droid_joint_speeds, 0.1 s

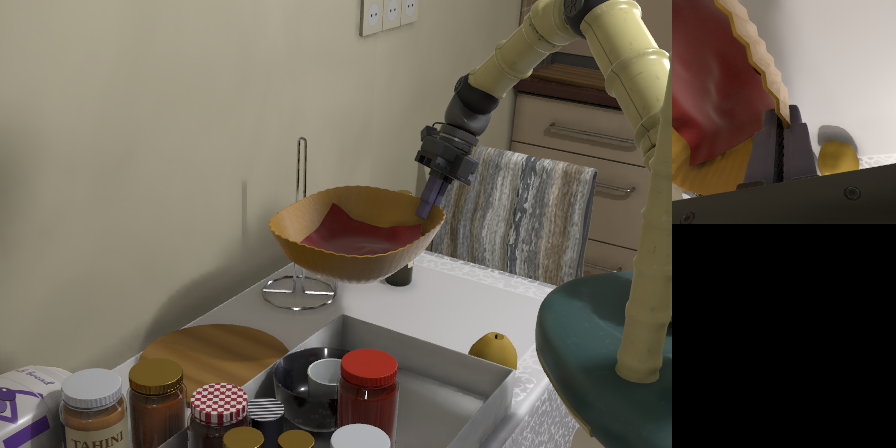R joints -1 52 13 83 21 57 -30, 577 184 214, -23 43 -87, 39 -78 -48, 3. Torso joints 722. Camera -832 687 798, 90 -22 -38, -22 -97 4

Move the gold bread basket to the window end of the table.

[0.38, 0.06, -0.05, -0.13, -0.12, 0.24, -0.29, 1.00, -0.002]
